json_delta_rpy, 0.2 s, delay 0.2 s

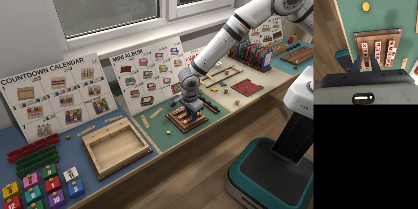R 472 -386 792, -17 3 -99, -18 -98 0, 27. Base. Camera 1018 -24 1416, -51 -56 -65, -72 69 -3

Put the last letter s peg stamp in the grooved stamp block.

{"arm": {"position": {"x": -27.5, "y": 6.6, "z": 48.4}, "rotation": {"roll": -0.1, "pitch": -0.1, "yaw": 2.8}, "grip": 0.27}}
